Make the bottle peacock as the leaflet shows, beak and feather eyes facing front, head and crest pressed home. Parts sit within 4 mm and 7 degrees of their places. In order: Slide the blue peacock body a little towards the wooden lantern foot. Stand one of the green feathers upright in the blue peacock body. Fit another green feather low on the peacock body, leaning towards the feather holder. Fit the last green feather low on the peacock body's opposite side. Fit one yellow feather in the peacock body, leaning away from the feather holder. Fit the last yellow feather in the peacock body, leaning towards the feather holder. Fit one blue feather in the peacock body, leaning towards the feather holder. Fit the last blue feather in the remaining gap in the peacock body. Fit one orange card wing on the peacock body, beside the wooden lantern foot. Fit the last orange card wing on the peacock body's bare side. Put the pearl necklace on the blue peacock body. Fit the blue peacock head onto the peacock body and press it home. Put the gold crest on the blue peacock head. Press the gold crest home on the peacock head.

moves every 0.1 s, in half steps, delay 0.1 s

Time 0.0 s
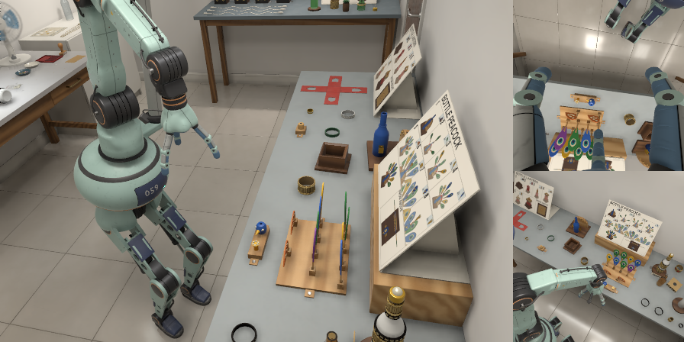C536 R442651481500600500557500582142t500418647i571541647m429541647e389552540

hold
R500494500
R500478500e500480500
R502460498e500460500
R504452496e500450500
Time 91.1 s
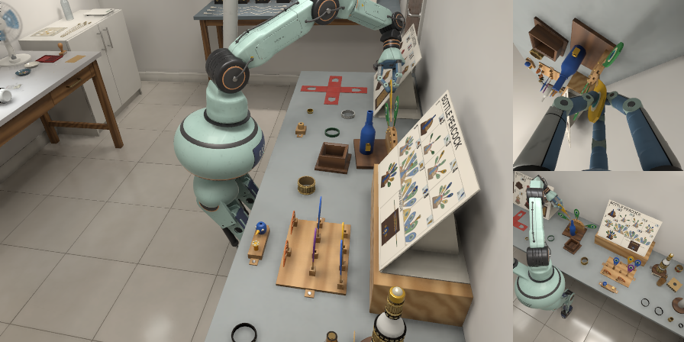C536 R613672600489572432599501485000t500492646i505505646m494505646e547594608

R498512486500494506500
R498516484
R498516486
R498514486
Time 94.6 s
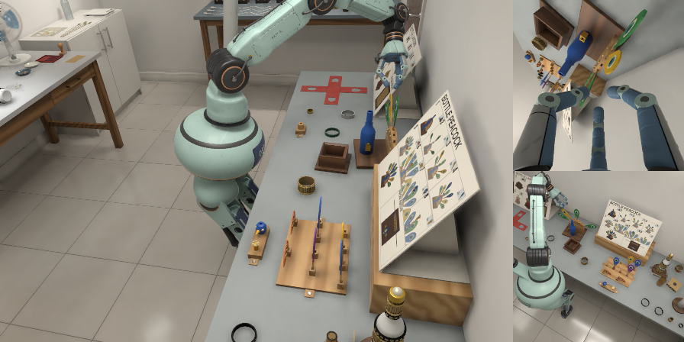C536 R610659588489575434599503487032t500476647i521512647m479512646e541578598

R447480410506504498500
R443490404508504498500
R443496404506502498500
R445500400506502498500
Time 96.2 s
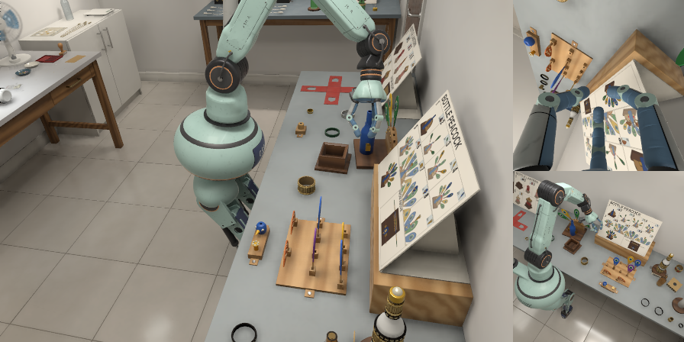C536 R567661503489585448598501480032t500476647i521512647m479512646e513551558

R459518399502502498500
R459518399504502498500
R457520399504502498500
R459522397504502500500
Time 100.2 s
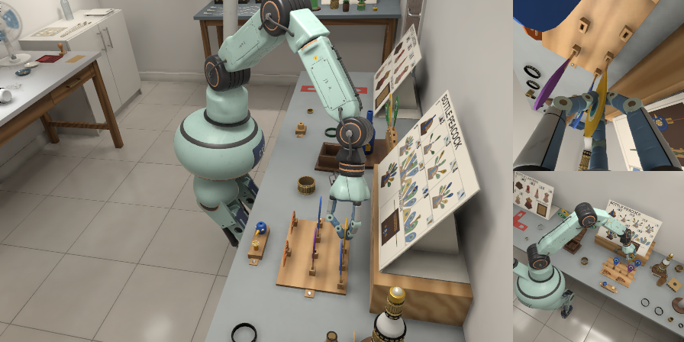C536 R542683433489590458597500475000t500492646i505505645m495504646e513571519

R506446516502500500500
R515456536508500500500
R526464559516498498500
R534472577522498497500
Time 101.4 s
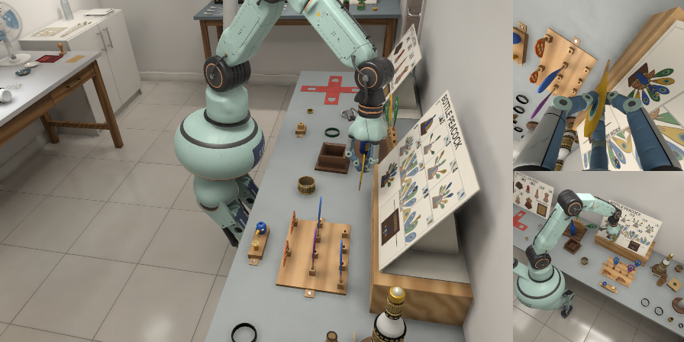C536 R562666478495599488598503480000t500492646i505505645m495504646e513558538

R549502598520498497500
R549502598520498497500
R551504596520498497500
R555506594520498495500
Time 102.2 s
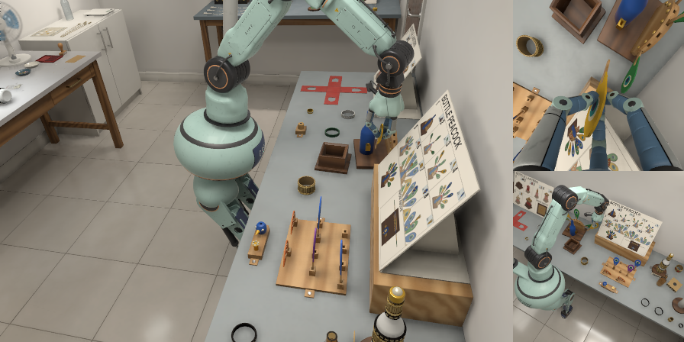C536 R587668522500598519599503485000t500492646i505505645m495504646e524562547

R573524532518498495500
R564524512512498496500
R546520499
R526512497
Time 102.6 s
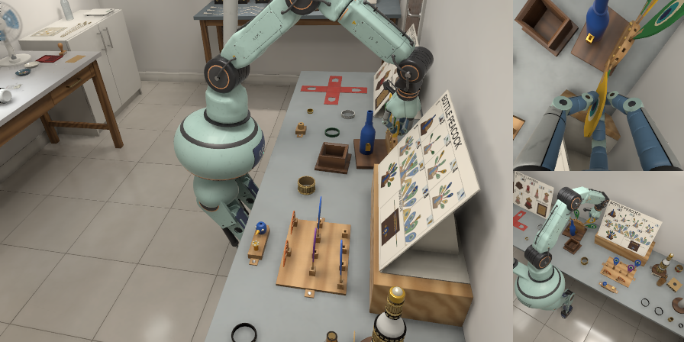C536 R600672528502595530599502487000t500492646i505505645m495504646e531570545

hold
R502500500
hold
hold
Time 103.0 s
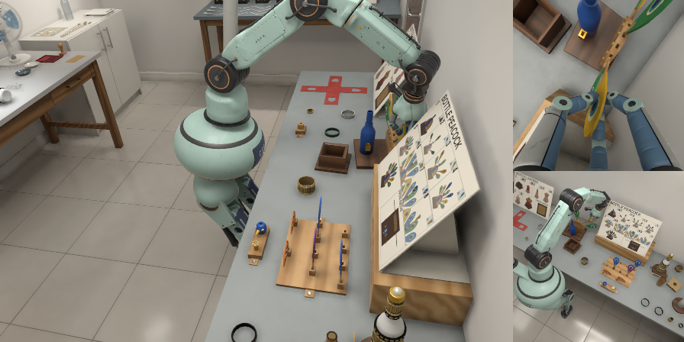C536 R603674528502595530599502487000t500492646i505505645m495504646e534573544

R500506504502498496500
R500512508504496494500
R502514510
R502514512
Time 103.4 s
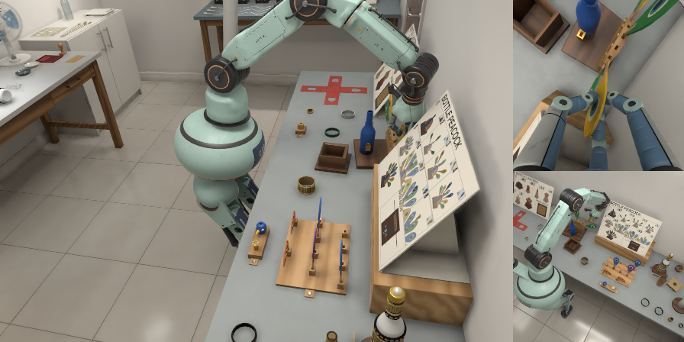C536 R603676529504595532599500489000t500492646i505505645m495504646e533573544

R502516514500498500500
R502516514
R502516516
R503518518
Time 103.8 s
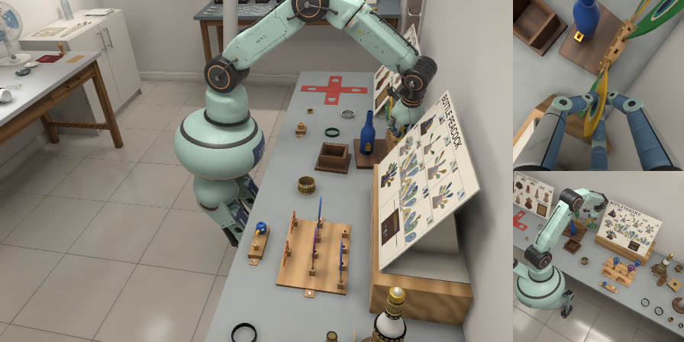C536 R604679533504595532599500489000t500492646i505505645m495504646e535574545

R504516516
R502514514
R502510510
R502508506
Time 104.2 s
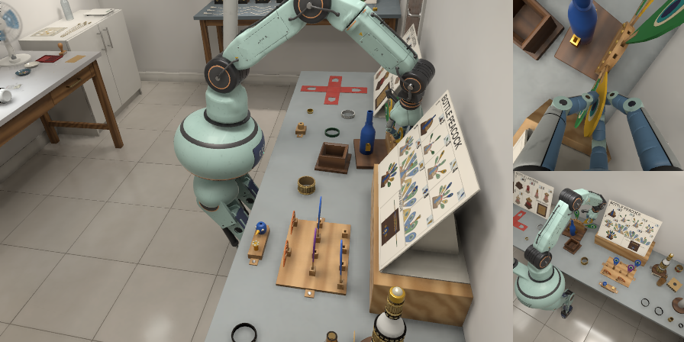C536 R604682536504595532599500490000t500492646i505505645m495504646e536575546

hold
R500502502
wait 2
Rt500511495i488492492m513492492
Rt500501500i499500500m501500500
Rt500498500i502501500m498501500
Rt500496499i503502499m497502499
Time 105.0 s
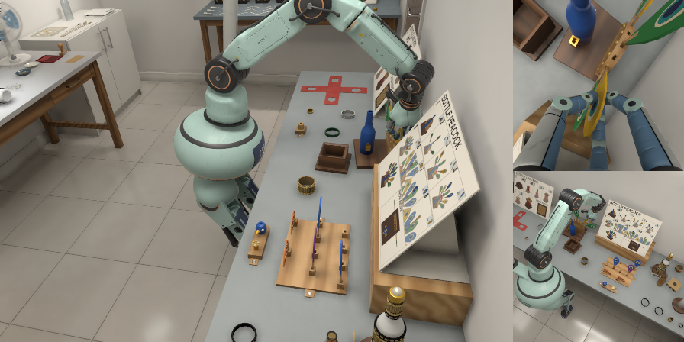C536 R604683536504595532599500489001t500491647i506506646m494505646e536575546

Rt500493499i506502499m494503499
Rt500493499i506502500m494502500
Rt500496500i506501501m495502501
Rt500499501m497501501
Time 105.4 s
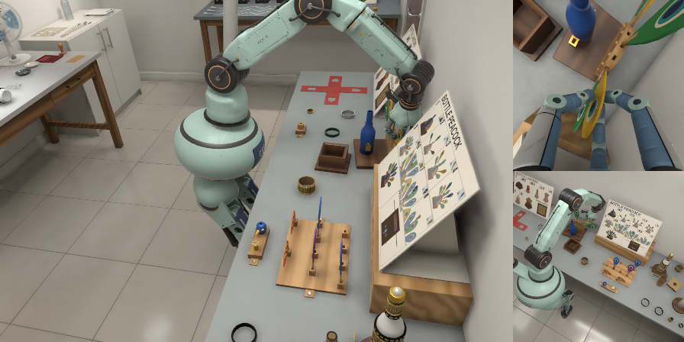C536 R605683536504595532599500489013t500484646i511508645m489508646e536575546

R500492496t500494501i508504501m492504501
R502480492
R504466488t500495500
R502454486
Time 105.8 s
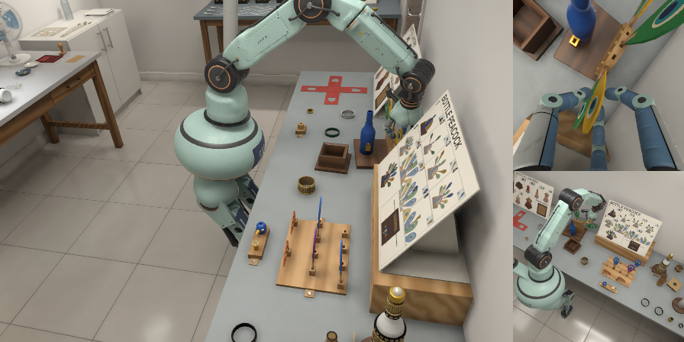C536 R605680535504595532599500489029t500477647i519511646m481511647e535574546

R500444486t500499500
R494438488498502500500
R487434484494502502500
R475434479490502504500
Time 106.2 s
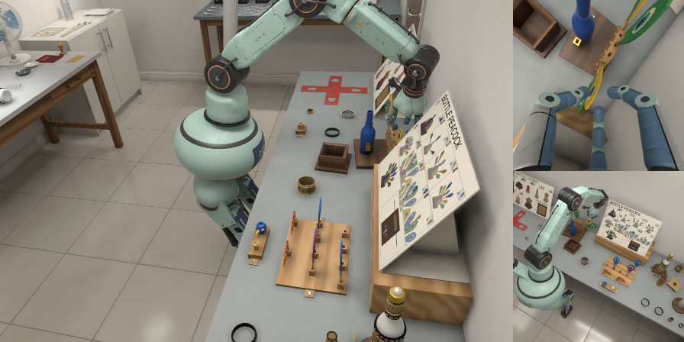C536 R605670532504595531599499489032t500476647i520512647m480512647e532570546

R461438469490504504500
R445448454490504504500
R436464440488502504500
R432478428488502504500
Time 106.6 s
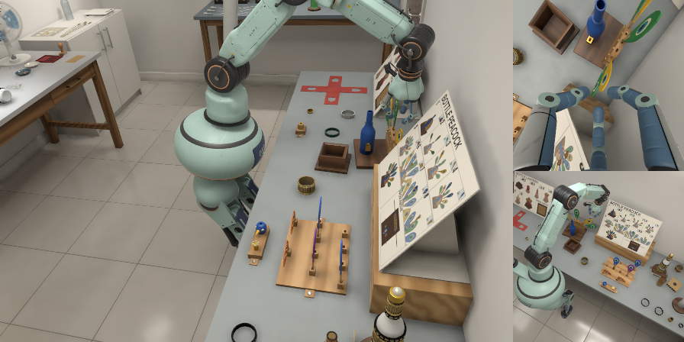C536 R595656524503597523599501486032t500476647i520512647m480512647e521560548

R434490422490504504500
R439498414490504504500
R443504410490502504500
R447508408490502502500
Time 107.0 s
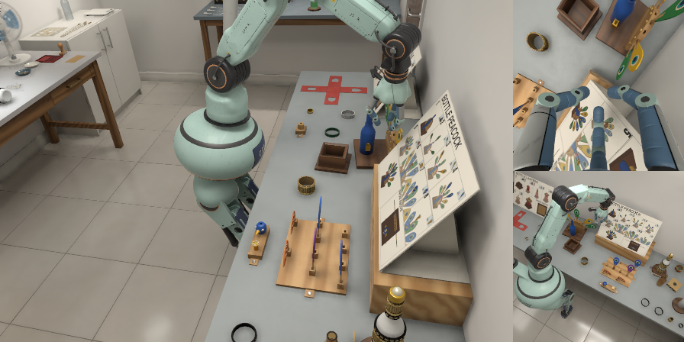C536 R582654509502599517599501484032t500476647i520512647m480512647e516557545

R449510406490502502500
R449512406490502502500
R451514406492502502500
R453516408492504502500
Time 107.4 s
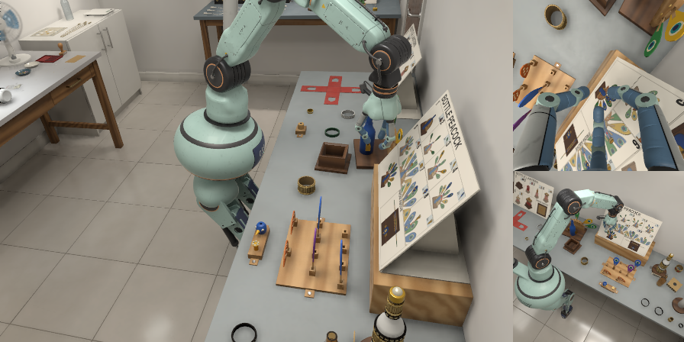C536 R571656488501599510598501482032t500476647i520512647m480512647e513558538

R451518406490504504500
R451518408490502504500
R453518408490502502500
R453522408490502502500
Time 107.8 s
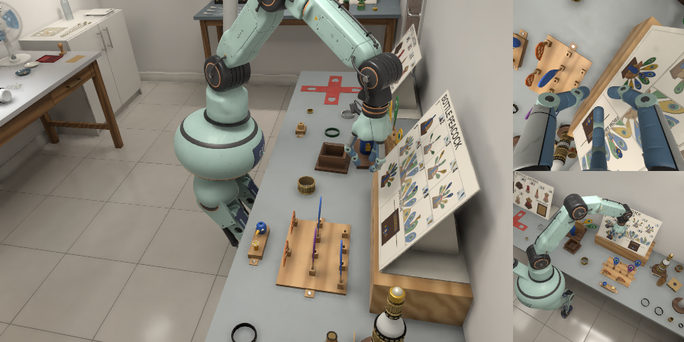C536 R559660466499600504598502480032t500476647i520512647m480512647e511564527

R455524409492502502500
R457526409490504502500
R455528407490504502500
R459530409490502502500
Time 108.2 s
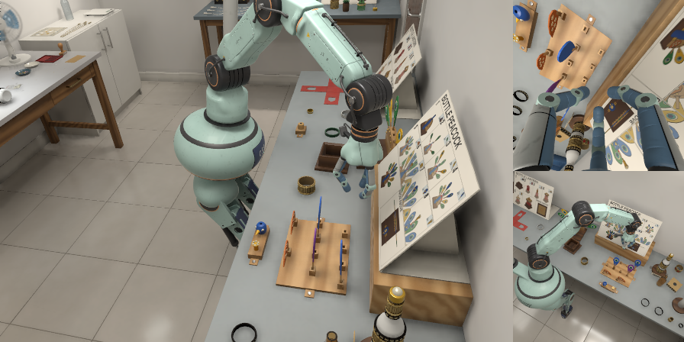C536 R550664448498600498598501478032t500476647i520512647m480512647e510569519

R463536413488502500500
R466540419488504500500
R472540431490504502500
R484538447
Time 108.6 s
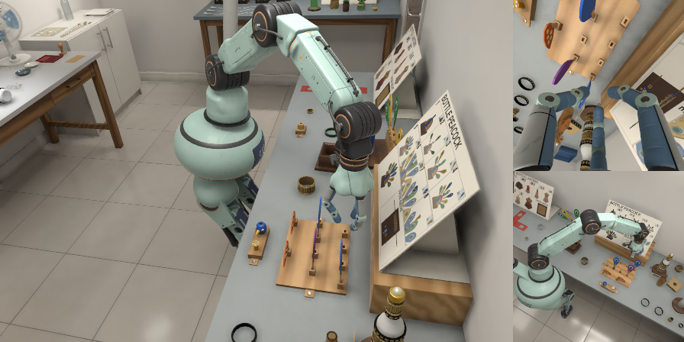C536 R541672429498600491597500476032t500476647i520512647m480512647e508579508

R491536466
R493538478498500500500
R496538486
R498536494
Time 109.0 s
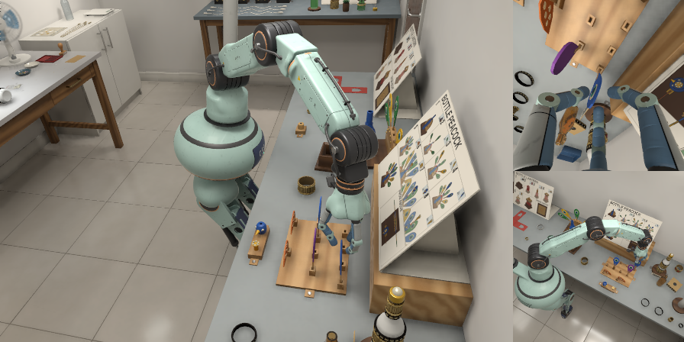C536 R538680420497599489597500475032t500476647i520512647m480512647e507588502

R500526496
R500512500
hold
hold
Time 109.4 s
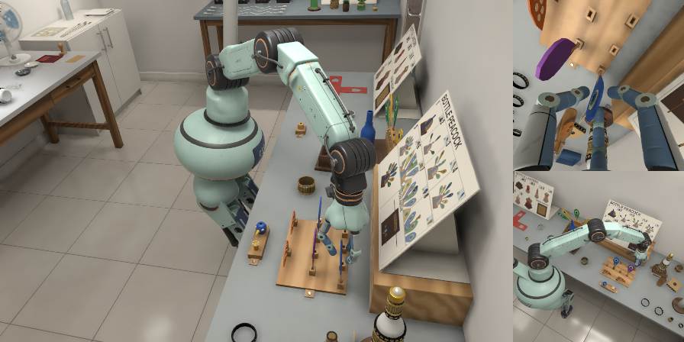C536 R538686419497599489597500475032t500476647i520512647m480512647e508591500

hold
R502500498t500503499i497498499m504497498
Rt500509497i490494496m511493495
R502500498t500505500i496497500m504497500
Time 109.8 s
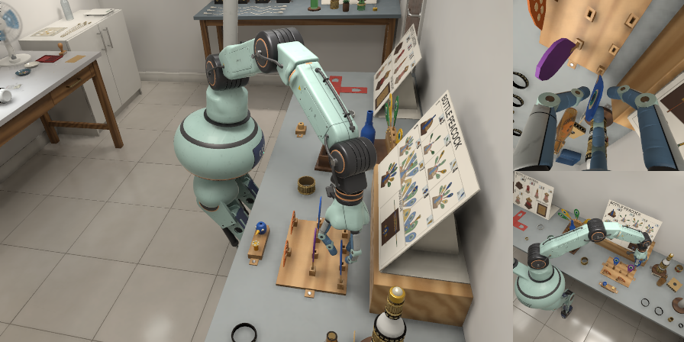C536 R538686419497599488597500475024t500480646i517510645m484509645e508591500

Rt500503501i498499501m501499501
Rt500501501i500500502m500500502
Rt500504501i497498501m503499501
Rt500504500i496498500
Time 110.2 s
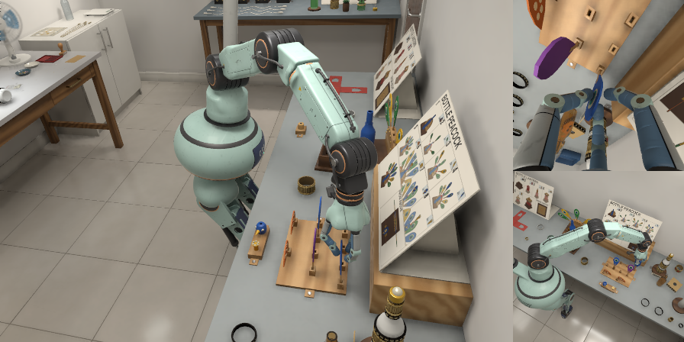C536 R538686419497599488597500475018t500483646i515509647m485508646e508591500

Rt500505500i496497500m504498500
Rt500505500i495497500m504497500
Rt500505500m504497500
Rt500505500i495497500m504497500
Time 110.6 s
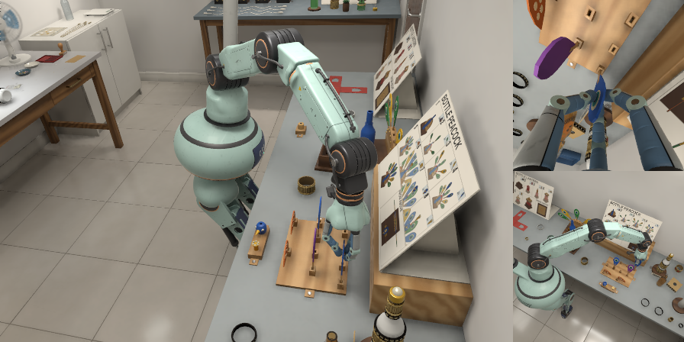C536 R538686419497599488597500475008t500489647i510506647m490506647e508591500

Rt500500499i500499500m505497500
Rt500499499m506496499
Rt500507497i493495496m506496496
Rt500517493i482490489m513491490
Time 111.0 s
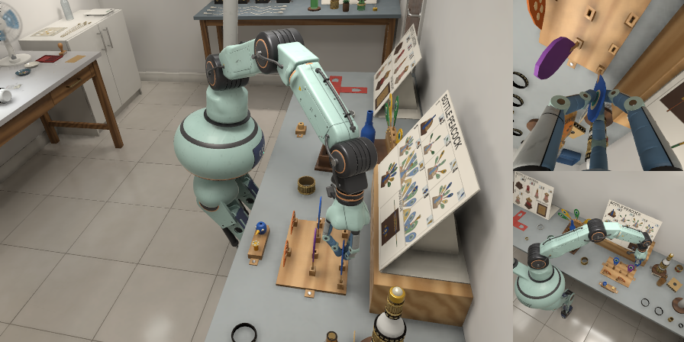C536 R538686419497599488597500475004t500488647i509505647m494504647e508591500

Rt500523487i474485481m521487482
Rt500523486i476484480m523485481
R500496500i476484480m524485480
R500484500t500521487
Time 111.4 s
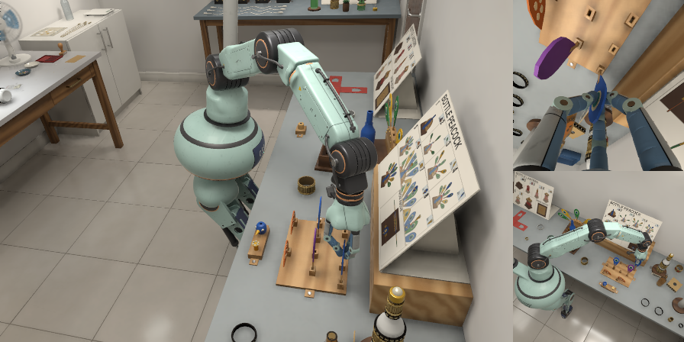C536 R538686419497599488597500475000t500492646i505505646m495505646e508591500

R500470500
R500454500
R502442502
R506438512
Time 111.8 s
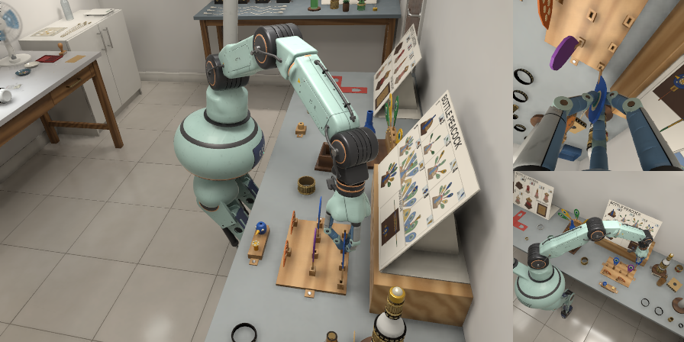C536 R538678419497599488597500475000t500492647i505505646m495505646e507588501

R509444526502500500500
R521452549506498500500
R530462569510496500500
R535468585512498498500
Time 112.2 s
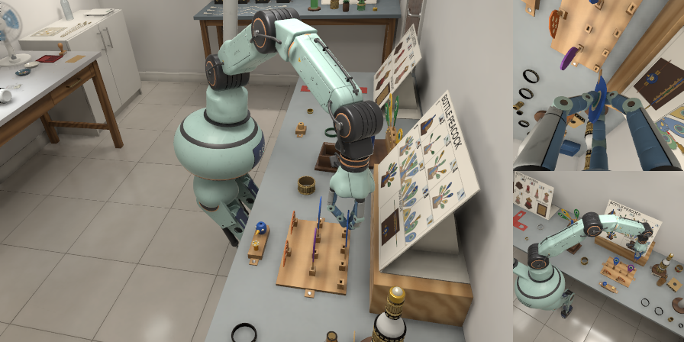C536 R542666426497600491597501476000t500492647i505505646m495505646e507581507

R539474593512498498500
R541480599512498498500
R543484601510498498500
R541486599510498498500
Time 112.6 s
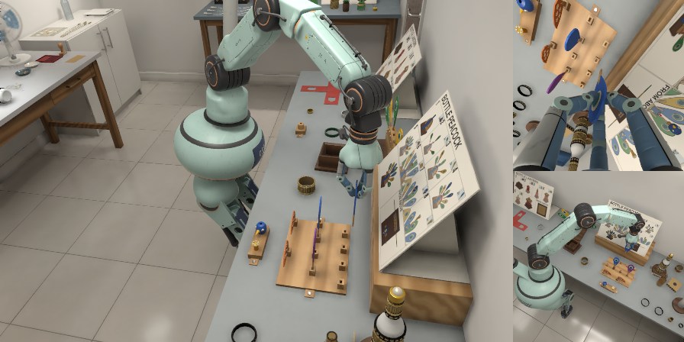C536 R550661447498600499597501478000t500492646i505505646m495505646e509570517

R541486599510496500500
R541488599510496500500
R541490599510498498500
R543492601510498498500
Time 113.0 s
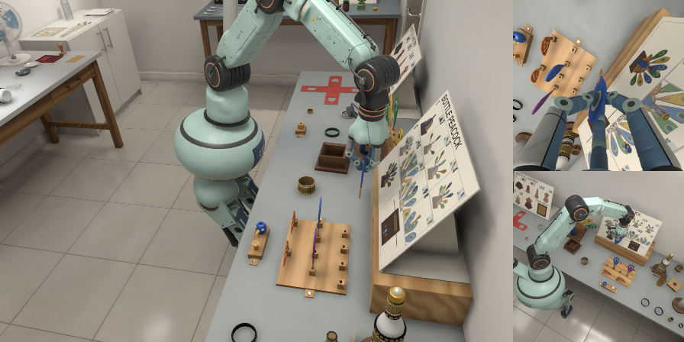C536 R559658469499600505598502480000t500492646i505505646m495505646e511562528

R543492599510498498500
R543492599510498498500
R543494599508498498500
R543494597508498498500
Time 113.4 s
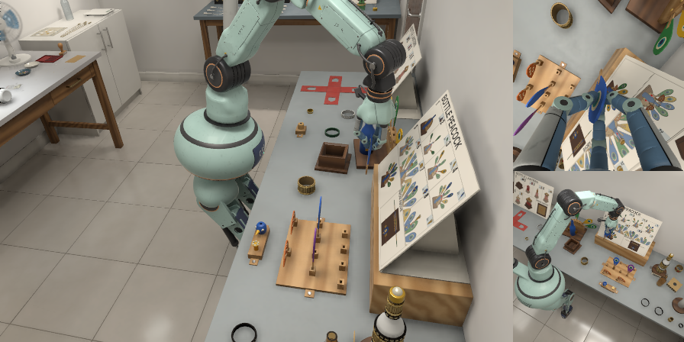C536 R569657491500599511598502482000t500492646i505505646m495505646e512558538

R545494599510498498500
R547496596510498498500
R551498596510498498500
R553500596510498498500
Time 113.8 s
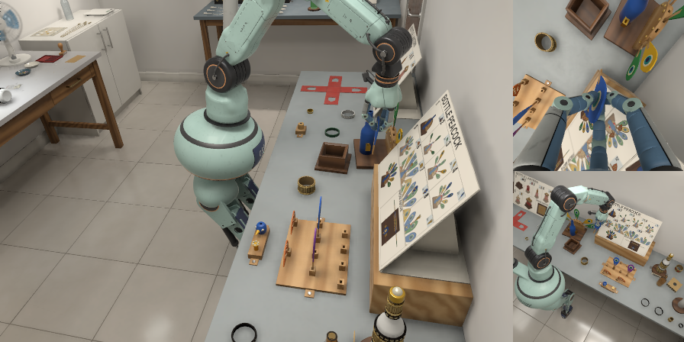C536 R579656512501599517599502483000t500492646i505505646m495505646e514555546

R555502590510498498500
R563506584510498498500
R570508580508498498500
R568512566506498498500
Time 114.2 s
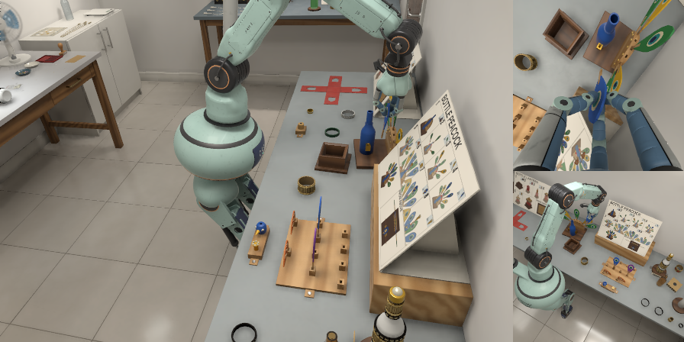C536 R592656532501597523599503485000t500492646i505505646m495505646e520557551

R562514550
R549512532
R533508517
R518504509
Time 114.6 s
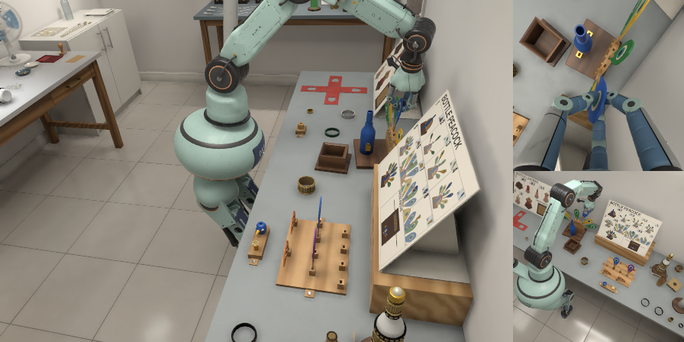C536 R605659542501597525599503486000t500492646i505505646m495505646e529564554

hold
hold
hold
R498512502502498498500
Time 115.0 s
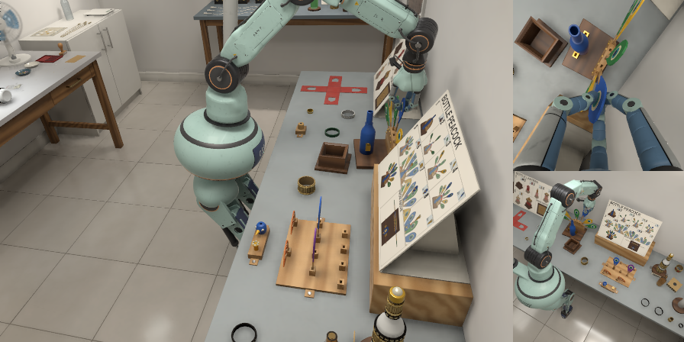C536 R606659542501597525599502486000t500492646i505505646m495505646e529564554

R498524506504496496500
R498526508
R500522508500498498500
R502518508
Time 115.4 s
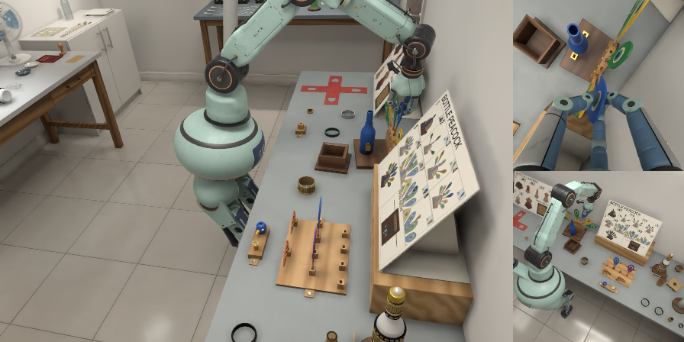C536 R605664544503596527599500488000t500492646i505505646m495505646e530565554

R500518508
R500520508
R502522510
R502522510
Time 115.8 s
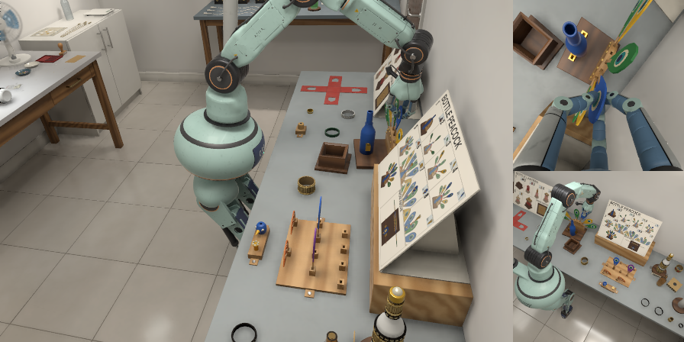C536 R605668545503596526599500488000t500492646i505505646m495505646e531566554

R502520508
R500516506
R500510504
hold
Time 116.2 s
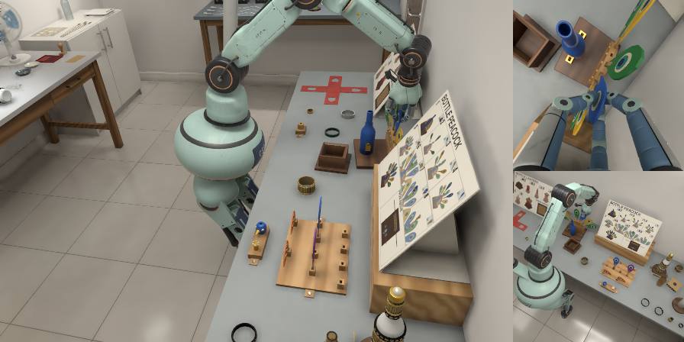C536 R606672547503596526599500488000t500492646i505505646m495505646e532567554

R500502500
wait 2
Rt500511494i487491491m513492491
Rt500501500i499500500m501500500
Rt500498500i502501500m498501500
Rt500496500i503502500m497502500
Rt500492499i507503499m493503499
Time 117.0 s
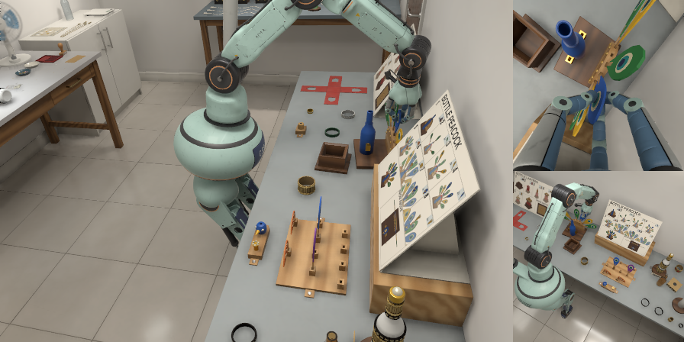C536 R606672547503596526599500488004t500489647i507507647m493506647e532567554

Rt500492499i507502500
Rt500496499m495502500
Rt500499500
R502492498t500494501i507504501m492503501
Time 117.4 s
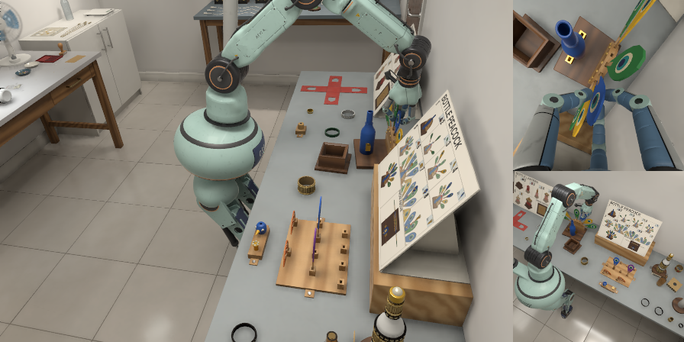C536 R606672547503596526599500488018t500482646i514509646m487509646e532567554

R504480494i507503500
R504470490t500495500
R502466486
R499462480
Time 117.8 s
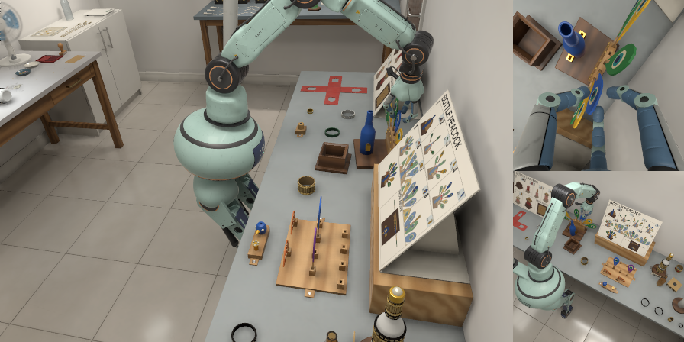C536 R607667545503596526599500488031t500476647i520511646m480511647e532566554

R491462474498500502500
R485462468498502502500
R477464459496502502500
R462470447494502502500
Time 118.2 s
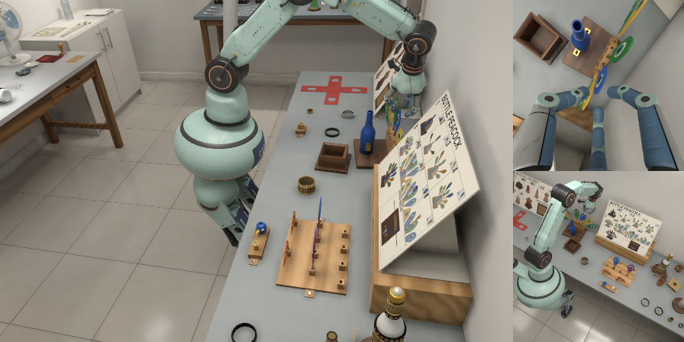C536 R603658538502597525599501487032t500476646i521512646m479512647e527563552

R446476434492504502500
R434486426492504502500
R428494422492504502500
R428502426492504502500
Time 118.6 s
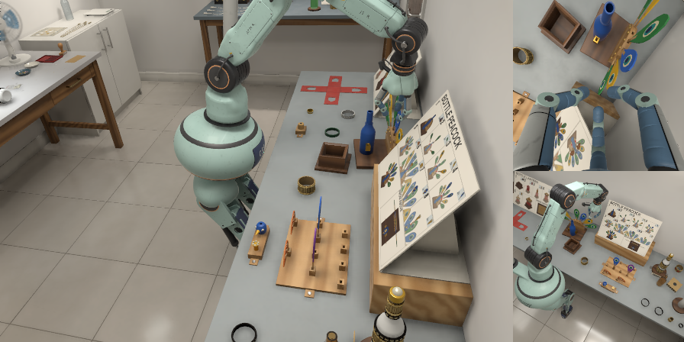C536 R590655522502598519599501484032t500476646i521512646m479512647e519557549

R426506426494502502500
R424508426494502502500
R424510426492504504500
R424514426492504504500
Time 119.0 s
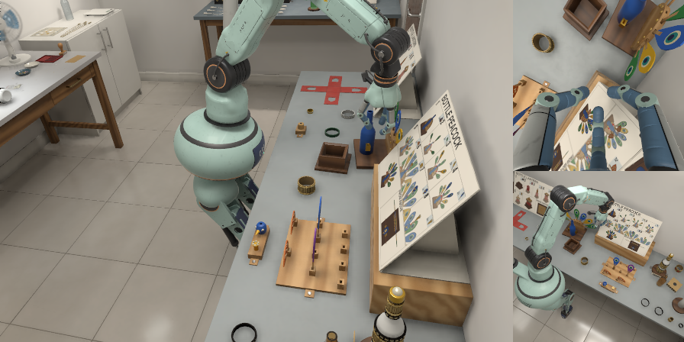C536 R576656508502599515598501482032t500476646i521512646m479512647e513555547

R426516428494502502500
R426518428494502502500
R426518426492502502500
R426522426492504502500
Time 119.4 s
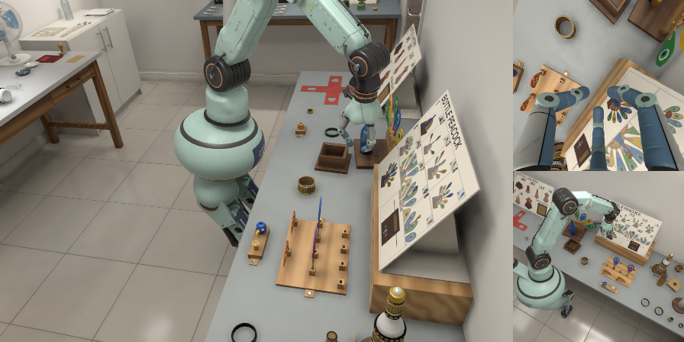C536 R557660490501599510598501480032t500476646i521512646m479512647e507554541

R428524428492504502500
R428528428492502502500
R430532428492502502500
R438538428492504502500
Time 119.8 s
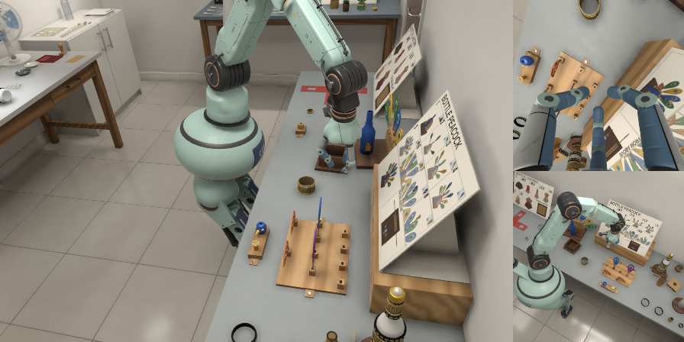C536 R543665476501600506598500478032t500476646i521512646m479512647e504555535

R448544432492504502500
R460546441494504502500
R475544457496502502500
R485542472
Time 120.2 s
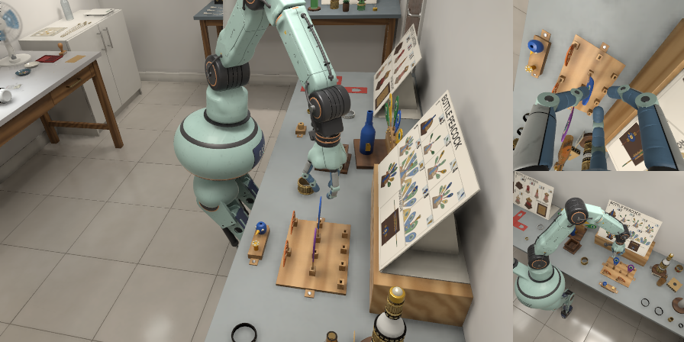C536 R533675462500600502597500475032t500476646i521512646m479512647e503559526

R492540484496500500500
R496538492
R498534496
R500524500
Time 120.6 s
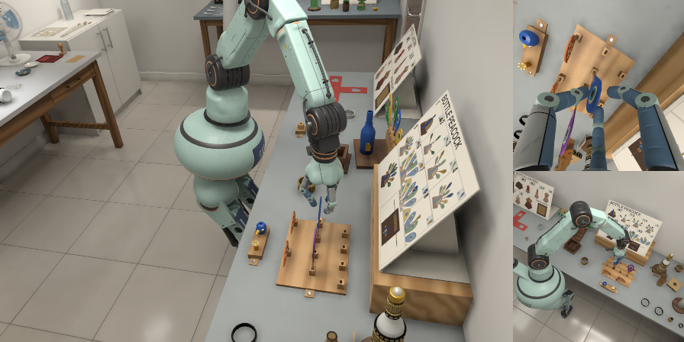C536 R531683459500600500597500475032t500476646i521512646m479512647e504564521

R502512500
hold
R500500500
hold
R494498502t500502499i497499499m504498498
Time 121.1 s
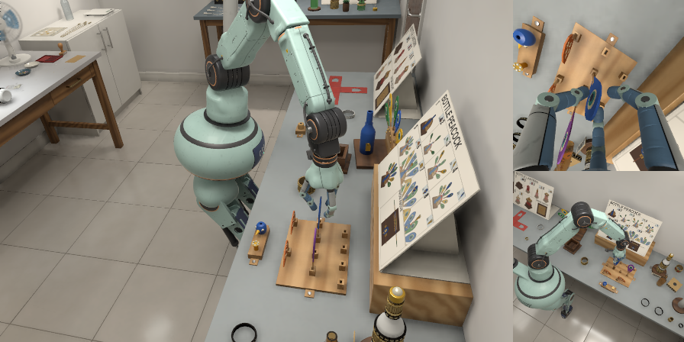C536 R531686459500600500597500475032t500476646i521512646m479512647e505565519

R486496504t500509497i489494496m512493495
R484496504t500504500i496498500m504498500
Rt500502501i498499501m502499501
Rt500501502i500500502m500500502
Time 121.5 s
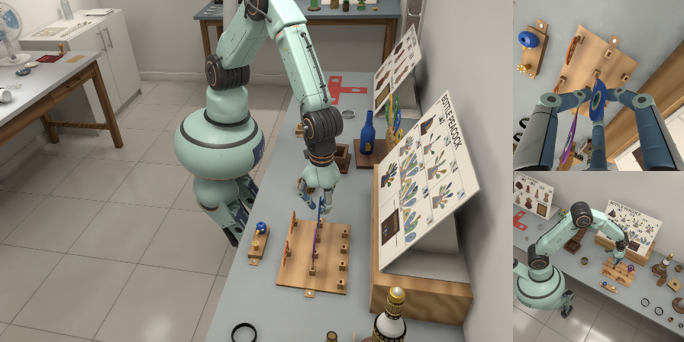C536 R529685460500600500597500475018t500482645i514508644m486508644e503564520

Rt500503501i498499501m503499501
Rt500504500i497498500m503498500
Rt500505500i496498500m504498500
Rt500505500i496498500m504498500
